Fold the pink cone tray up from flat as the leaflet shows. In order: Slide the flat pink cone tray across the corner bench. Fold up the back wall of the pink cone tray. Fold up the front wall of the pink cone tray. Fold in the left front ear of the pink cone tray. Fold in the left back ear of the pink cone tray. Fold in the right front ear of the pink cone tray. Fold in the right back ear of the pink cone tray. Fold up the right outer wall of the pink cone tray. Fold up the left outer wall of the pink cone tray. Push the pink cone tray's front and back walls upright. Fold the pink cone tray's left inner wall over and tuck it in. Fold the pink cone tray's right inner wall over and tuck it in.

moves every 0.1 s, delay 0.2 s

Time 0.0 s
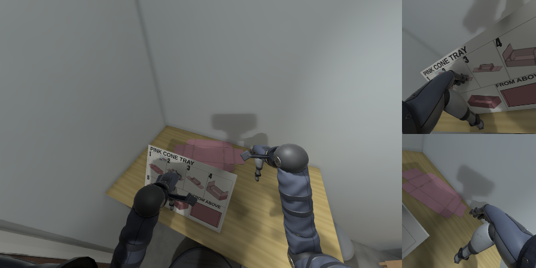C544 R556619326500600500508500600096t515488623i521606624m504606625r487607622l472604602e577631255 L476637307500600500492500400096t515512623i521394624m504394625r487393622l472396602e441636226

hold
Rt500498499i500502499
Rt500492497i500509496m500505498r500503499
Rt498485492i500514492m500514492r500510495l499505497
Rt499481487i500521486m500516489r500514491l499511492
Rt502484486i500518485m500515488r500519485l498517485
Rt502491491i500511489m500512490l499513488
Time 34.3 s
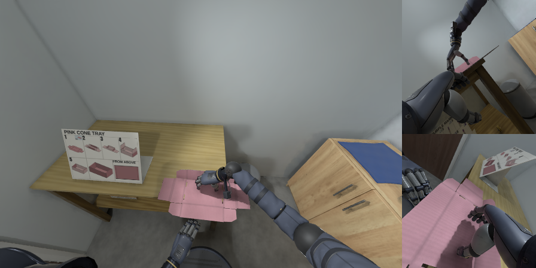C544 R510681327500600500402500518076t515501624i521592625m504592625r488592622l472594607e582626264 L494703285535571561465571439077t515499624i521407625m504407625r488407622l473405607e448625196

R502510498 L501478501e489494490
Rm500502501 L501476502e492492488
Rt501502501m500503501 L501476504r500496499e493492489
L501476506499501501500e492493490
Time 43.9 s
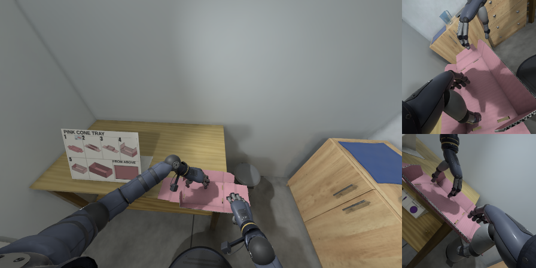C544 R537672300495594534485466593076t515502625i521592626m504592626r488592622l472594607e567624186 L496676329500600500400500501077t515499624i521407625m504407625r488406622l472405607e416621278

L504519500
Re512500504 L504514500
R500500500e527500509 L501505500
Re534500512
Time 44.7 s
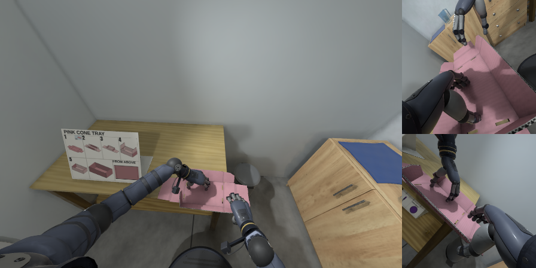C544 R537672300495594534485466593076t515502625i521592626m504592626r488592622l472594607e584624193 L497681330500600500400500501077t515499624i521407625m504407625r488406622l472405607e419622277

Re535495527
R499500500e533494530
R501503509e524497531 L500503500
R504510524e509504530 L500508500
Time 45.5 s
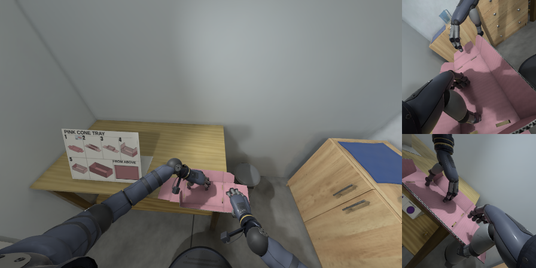C544 R539675312495594534485466593076t514501624i521592626m504592626r488592622l472594607e601625219 L498682331501600501400501501076t515499624i521407625m505409625r488406622l472405607e420623278

R483497525499503500500e481513521 Lm499497501
R477496517498505500500e473515515
R474497507497508500500e467515508 Lt500499501
R472499498495510500500t501502501 Lm499496502
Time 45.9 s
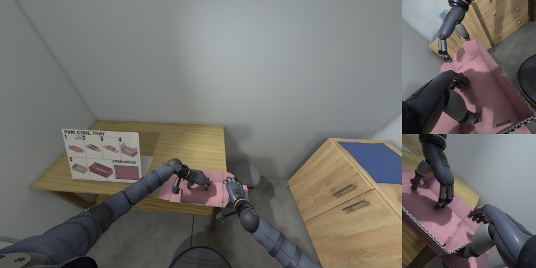C544 R534674324496594533488467594077t514500624i521592626m504592626r488592622l472594607e593630228 L498682331501600501400501501076t515500624i521408625m505409624r488406622l472405607e419623278

R475502488493511500500
R480503478492512500500t502502500 Lt500499500m498495502
R496500487495505500500
R521495511501494500500t502499500
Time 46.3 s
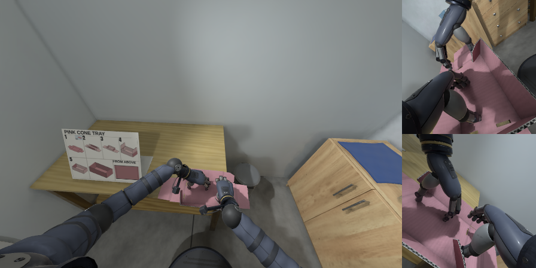C544 R523674320501597526503474597074t514503625i521592626m504592626r488592622l472594607e578635226 L498682330501600501400501501076t515499625i521407625m505409625r488406622l472405607e420623278

R536491523502489500500t501497500 L499511500499500501500m498495501
R534489519498490500500t500498500
R527488512495492500500t499499500e537484519
R524488509494493499500e534482518
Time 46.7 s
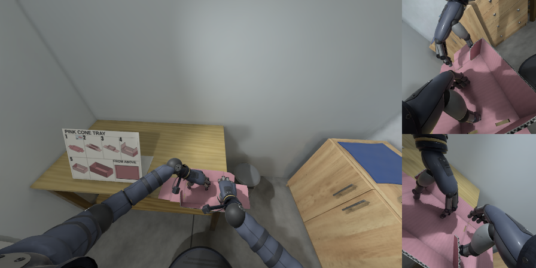C544 R531671324499597524495476597075t516502625i521592626m504592626r488592622l472594607e591631231 L498682331501600501400501502076t515500624i521407625m504409625r488406622l472405607e419623278

R522491513494495499500e526484520 Lt500498500m498493501
R519496521493497500500
R517500527492498499500 Lm498493501
R516501529492499499500
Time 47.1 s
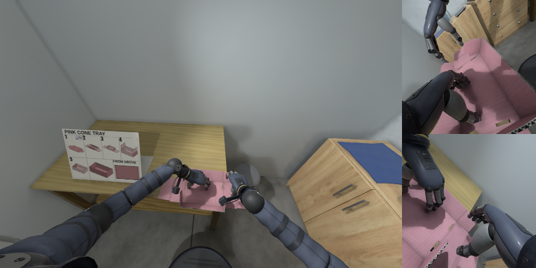C544 R542667328498599516486484598076t515501625i521592626m504592626r488592622l472594607e603624240 L498682331501600501400501502076t515499624i521407625m504409625r488406622l472405607e420623278

R514505529489500499500
R511510532485500498500 Lm498492502
R506516527483500497500
R501522514482500497500
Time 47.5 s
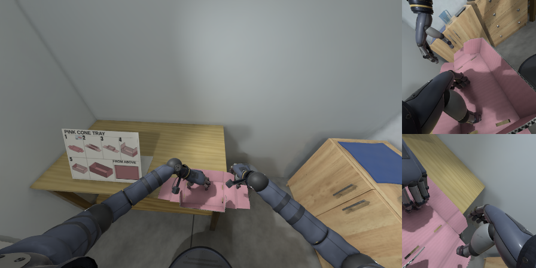C544 R548668340500600500485500599076t515502625i521592626m504592626r488592622l472594607e602621255 L498682331501600501400501502076t515499624i521407625m504408625r488406622l472405607e419623278

R498519497483500497500
R497508482484500497500
R495501471488499498500 Lm498492501
R495499466495498499500
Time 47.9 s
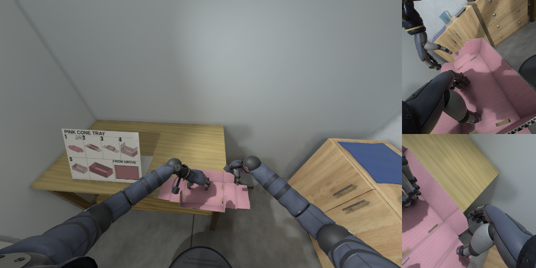C544 R549675341504596474485527595076t515502625i521592626m504592626r488592622l472594607e597620265 L498682330502600501400502502076t515499624i521407625m504408625r488406622l472405607e420623278

R492500466498497500500
R485499471499497500500 Lt499499501
R479499481500497500500i500498500 Lm498491501
R474498492501496501500
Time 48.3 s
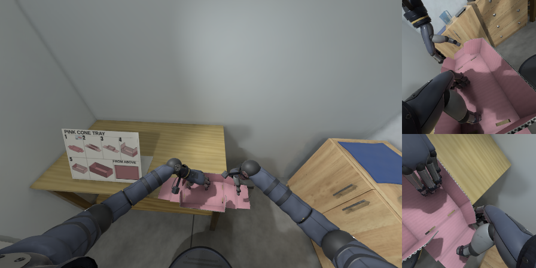C544 R546674326506594467483534593076t515502625i521593625m504592626r488592622l472594607e599621258 L498682331501600501400501502076t515499624i521407625m504408625r488406622l472405607e419623278

R472498502502496501500
R472500512505496501500
R477503520507497501500
R484504527509497502500
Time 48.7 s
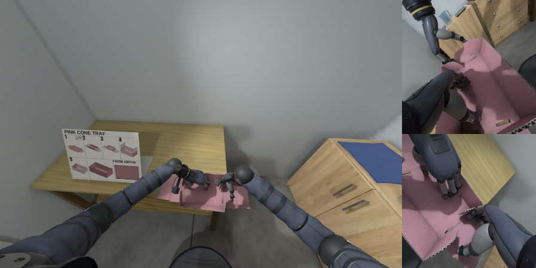C544 R534673323507595470478531593075t515502625i521591625m504592626r488592622l472594607e593624260 L498682331501600501400501502076t515499625i521407625m504408625r488406622l472405607e419623278

R499501516506497502500i500501500
R520496491500499501500e522493490 Lt499500499
R536490478498500500500m500502499 Lm498491500
R542482481500500500500
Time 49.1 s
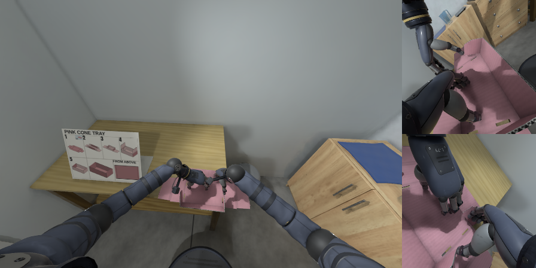C544 R531674330506598479473521594075t515501625i521592625m504591626r488592622l472594607e595623260 L498682331501600501400501502076t515498625i521407625m504407626r488406622l472405607e420623278

R537481482506501501500
R526488475512503502500 Lt499500500
R516496466515505502500
R510502463517505502500
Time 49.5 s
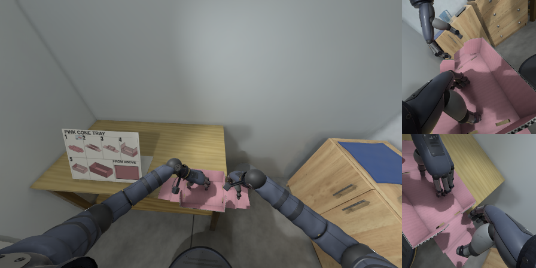C544 R547667320505599486475515596076t515501625i521592625m504593625r488592622l472594607e610617245 L498682331501600501400501502077t515499624i521407625m504407625r488406622l472405607e419623278

R505509464517505502500 Lm499493501
R499516466517505503500
R495521468517505503500
R493524470518506502500e475505440 Lt499500501
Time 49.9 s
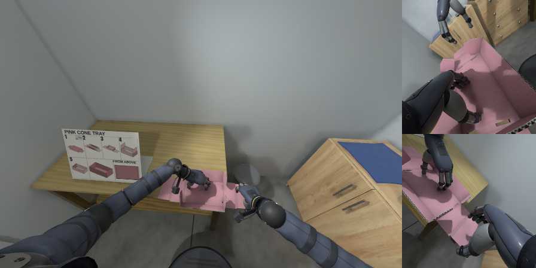C544 R550668305501599511482489598076t515501625i521592625m504593625r488592622l472594607e615614220 L498682331501600501400501501077t515499624i521407625m503406625r488406622l472405607e419623278

R492526473517505502500 Lm499494502
R492527478515504502500
R494528482513504501500e464505465
R495531488513505501500e476508488
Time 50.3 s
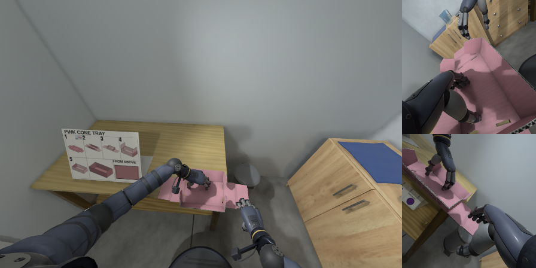C544 R547677293499593537490464593076t515501625i521592625m504593625r488592622l472594607e601616196 L498682331501600501400501501077t515499625i521407625m504406625r488406622l472405607e419623278

R495533494514505502500e485513507
R495535499515504502500 Lm500495501
R495538501516504502500
R496528502513503502500 L498511499t498500499
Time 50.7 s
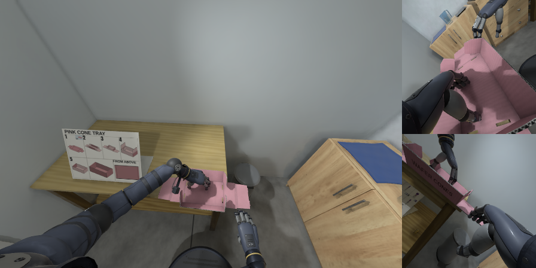C544 R545691288501583555497445583076t515501625i521592625m504593625r488592622l472594607e593622196 L498682331501600501400501501077t515499625i521407625m504406626r488406622l472405607e419623278

R497511502
hold
R501501501 Lm500496501
hold
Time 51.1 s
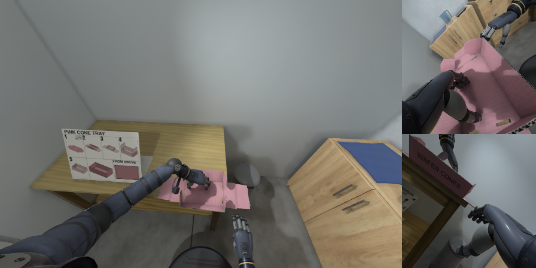C544 R544700289501574567501433574076t515501625i521592625m504593625r488592622l472594607e588626201 L498682331502600501400502501077t516499624i521407625m504406626r488406622l472405607e419623278

R501505512 Lm500496500
R501510528 L498512499
R501502530 L498512500m500497500
R501486518 L498512500
